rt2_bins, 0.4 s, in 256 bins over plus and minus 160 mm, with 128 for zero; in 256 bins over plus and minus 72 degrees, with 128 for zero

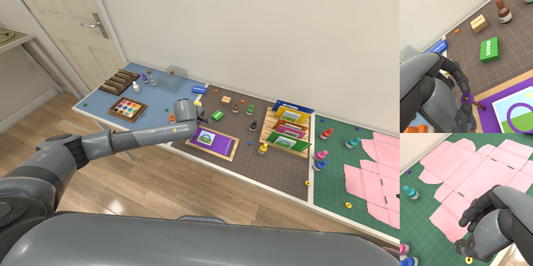R 251 -601 168, 58 37 -72, 10 -92 -39, 21, tips 17 28 124, 25 65 125, 6 66 125, -13 40 66. L 567 44 64, 0 0 -100, -98 18 0, 5, tips 17 -30 107, 25 -59 109, 6 -44 65, -13 -41 59. Base. Head 4 56. Camera 121 5 641, 56 4 -83, 7 -100 0

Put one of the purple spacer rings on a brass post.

0 128 128 128 128 128 128 198 128 128 128 128 128 128 128 128 128 128 128 128 129 128 95 128 128 128 255 128 128 128 128 128 128 128 128 128 128 128 128 128 128 128 128 128
